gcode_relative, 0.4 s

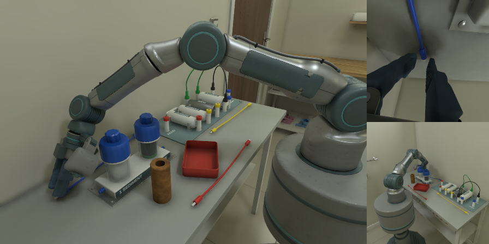R 399 704 30, -23 53 -82, -97 -20 14, 27. Base. Camera -206 664 508, 75 -48 -46, -54 -84 0

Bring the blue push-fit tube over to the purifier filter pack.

G91 G1 X1.8 Y0.5 Z-9.9 A-0.6 B2.6 C0.1 S22.6
